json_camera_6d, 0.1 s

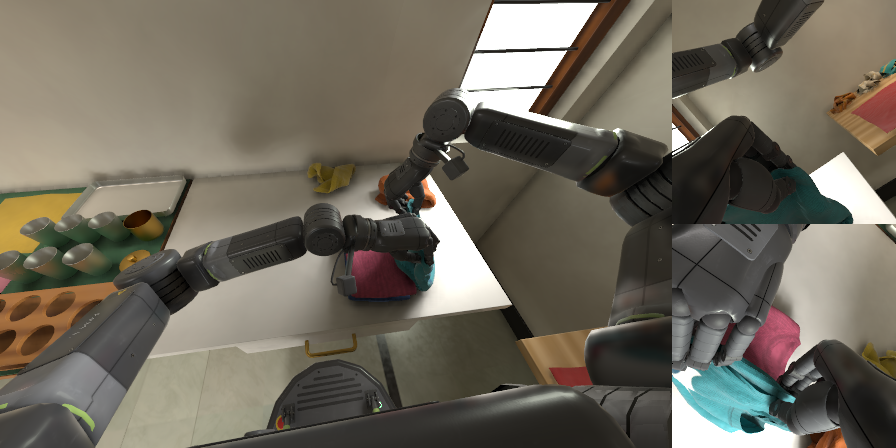R 177 -28 533, 43 59 69, -90 25 36, 2, tips 16 37 125, 22 55 126, 3 54 126, -12 48 122, -27 49 109. L 181 70 453, 61 48 63, -79 42 44, 0, tips 12 -38 124, 22 -52 126, 1 -52 127, -13 -48 122, -28 -49 109. Base. Head -8 48. Camera 1376, 0 -64 -77
{"right": {"position": [0.177, -0.028, 0.533], "rotation": [-0.037, 0.771, -0.635, -0.900, 0.250, 0.357], "gripper": 0.002, "thumb": [0.016, 0.037, 0.125], "index": [0.022, 0.055, 0.126], "middle": [0.003, 0.054, 0.126], "ring": [-0.012, 0.048, 0.122], "little": [-0.027, 0.049, 0.109]}, "left": {"position": [0.181, 0.070, 0.453], "rotation": [0.055, 0.769, -0.637, -0.791, 0.423, 0.442], "gripper": 0.000, "thumb": [0.012, -0.038, 0.124], "index": [0.022, -0.052, 0.126], "middle": [0.001, -0.052, 0.127], "ring": [-0.013, -0.048, 0.122], "little": [-0.028, -0.049, 0.109]}, "base": [0.000, 0.000, 0.000], "head": [-0.140, 0.837]}

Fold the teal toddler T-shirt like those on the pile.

{"right": {"position": [0.159, -0.021, 0.539], "rotation": [-0.037, 0.771, -0.635, -0.900, 0.250, 0.356], "gripper": 0.000, "thumb": [0.022, 0.082, 0.098], "index": [0.019, 0.029, 0.113], "middle": [0.005, 0.041, 0.119], "ring": [-0.012, 0.048, 0.122], "little": [-0.028, 0.050, 0.109]}, "left": {"position": [0.164, 0.077, 0.458], "rotation": [0.053, 0.768, -0.638, -0.792, 0.422, 0.442], "gripper": 0.000, "thumb": [0.021, -0.081, 0.098], "index": [0.018, -0.024, 0.112], "middle": [0.006, -0.037, 0.118], "ring": [-0.013, -0.047, 0.121], "little": [-0.028, -0.049, 0.109]}, "base": [0.000, 0.000, 0.000], "head": [-0.141, 0.837]}
